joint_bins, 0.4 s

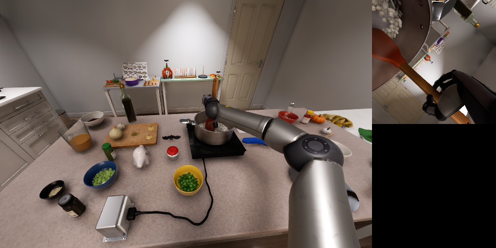R joints 119 34 57 76 -149 -42 8, 738 -221 1180, 67 -72 -18, 73 68 -1, 7, tips 15 25 91, 16 52 91, 5 38 53, -8 37 47. Torso joints 775. Base. Head -6 35. Camera 139 -11 1464, 81 -8 -58, -10 -99 0

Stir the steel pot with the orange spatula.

140 139 127 167 123 104 137 0 128 128 128 128 128 128 128 128 128 128 128 128 128 128 128 128 128 128
